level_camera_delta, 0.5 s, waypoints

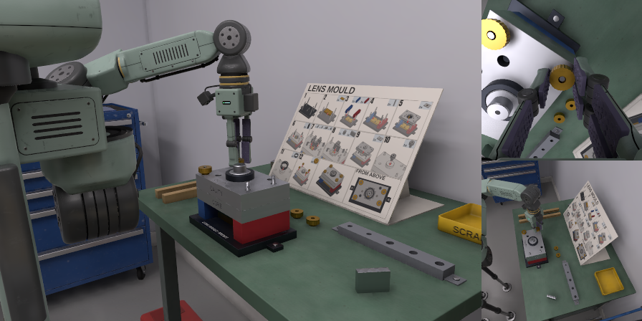R -15 203 848, 0 100 0, 40 0 92, 26. Base. Camera 1188, -1 24 97, 100 4 0

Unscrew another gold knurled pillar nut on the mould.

R500500501500502500515 B500500500
